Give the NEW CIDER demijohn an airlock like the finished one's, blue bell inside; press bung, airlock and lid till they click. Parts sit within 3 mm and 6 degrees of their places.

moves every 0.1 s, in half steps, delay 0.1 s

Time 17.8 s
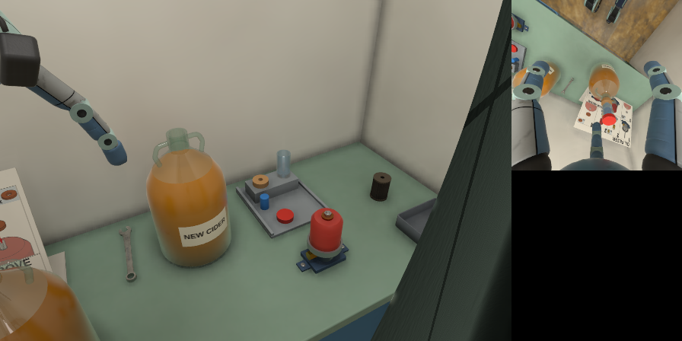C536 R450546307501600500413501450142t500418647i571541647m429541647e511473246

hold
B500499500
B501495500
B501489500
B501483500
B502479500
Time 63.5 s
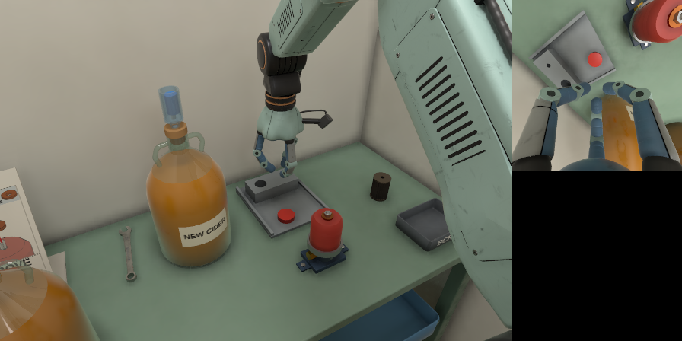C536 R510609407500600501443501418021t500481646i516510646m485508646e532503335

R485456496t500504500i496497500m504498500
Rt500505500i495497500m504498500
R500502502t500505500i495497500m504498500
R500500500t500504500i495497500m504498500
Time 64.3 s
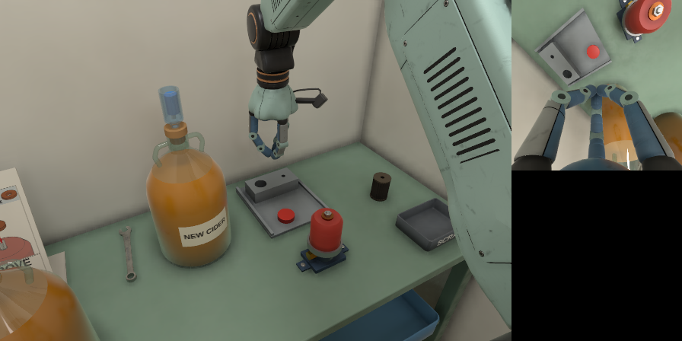C536 R508604406500600500443500418001t500491647i507504648m493504647e532501333

R508522503t500479499i521513499m479512499
R515542504t500477499i522513499m479513499
R521562506t500485500
R523576507
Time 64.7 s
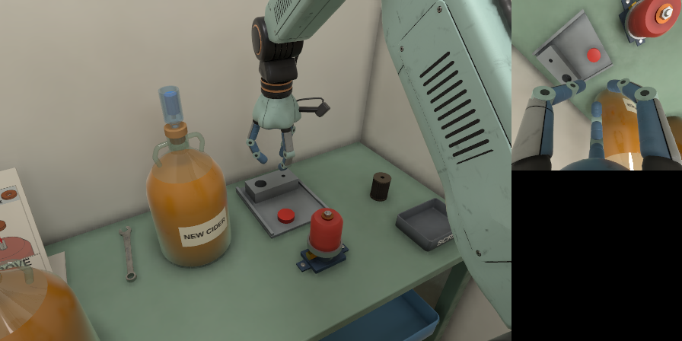C536 R511615408500600500443500418049t500467646i528516647m472516646e532504337

R523590507i502501500
R521590508
R515582504
R508568501
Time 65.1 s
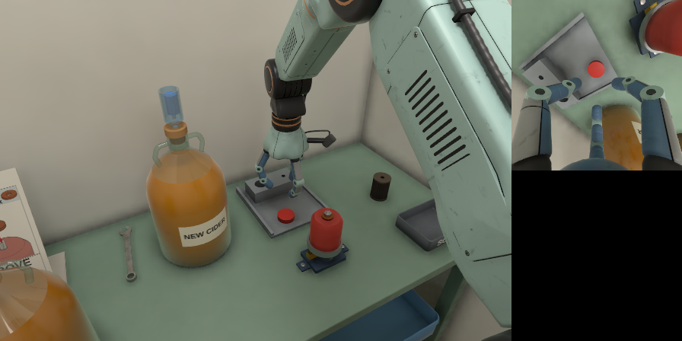C536 R515633409500600500443500418052t500466647i529517647m471517646e532513345

R504548500
R500528500
hold
R500502500
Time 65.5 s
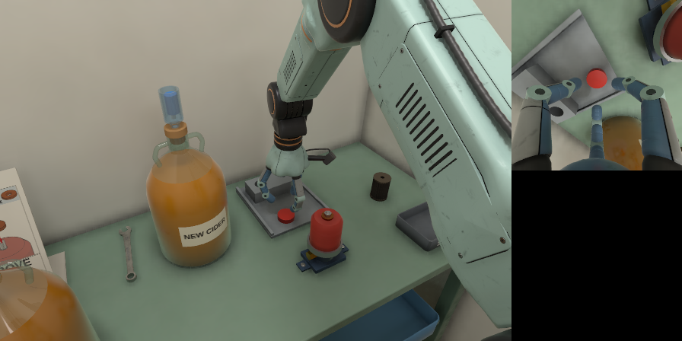C536 R515639409500600500443500418052t500466647i529517647m471517646e531517347

hold
hold
R500518498
R502536498
R502544500
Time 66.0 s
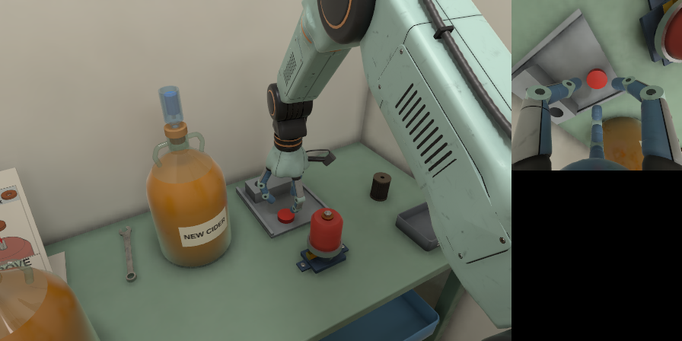C536 R515641409500600500443500418052t500466647i529517647m471517646e531520348

R500540500
R500534500
R500520500
R500510500
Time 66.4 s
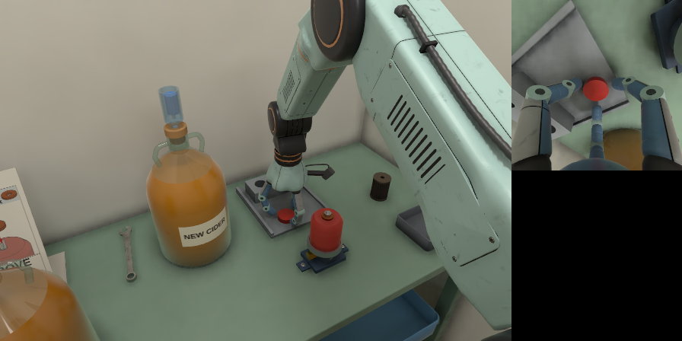C536 R516649409500600500443500418052t500466647i529517647m471517646e530524351

hold
hold
hold
Rt500505500i496497500m504497500
hold
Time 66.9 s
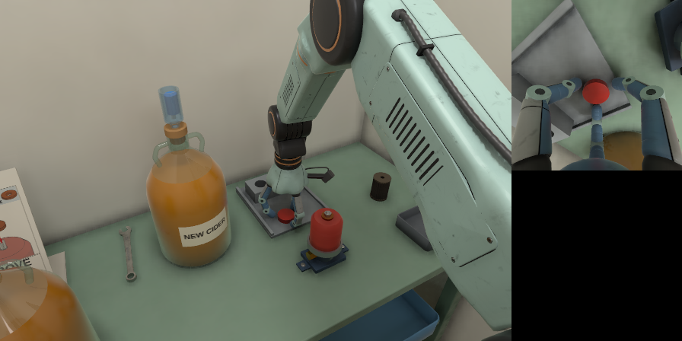C536 R516650409500600500443500418050t500467647i528516647m471517646e530524351

Rt500505500i496498500
Rt500505500i496498500m504498500
Rt500505500i496498500m504498500
Rt500501500i496498500m499500500
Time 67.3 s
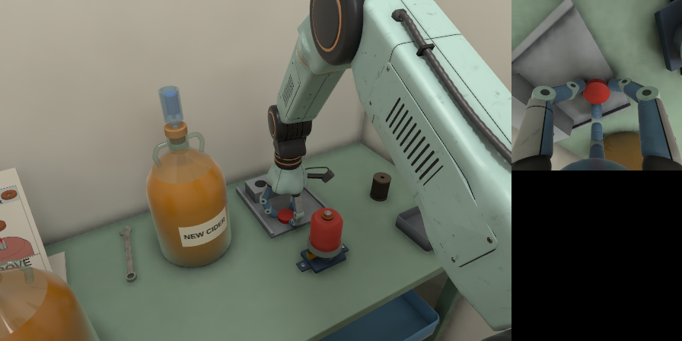C536 R516650409500600500443500418039t500473647i524514647m475515647e530524351

Rt500504499i496498499m504497499
Rt500510496i489494495m512493495
Rt500513495i486492493m517491493
hold
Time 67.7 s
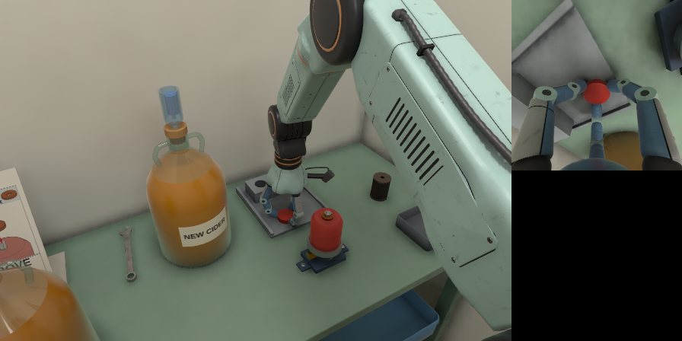C536 R516650409500600500443500418037t500474646i522513646m476514646e530524351

hold
Rm515491493
hold
hold
R500482500
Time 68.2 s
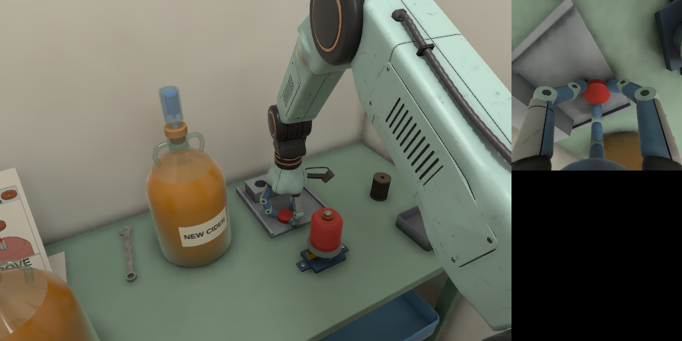C536 R516650409500600500443500418036t500474646i522513646m476514646e530524351

R500462500
R500440500
R498424498
R494408497
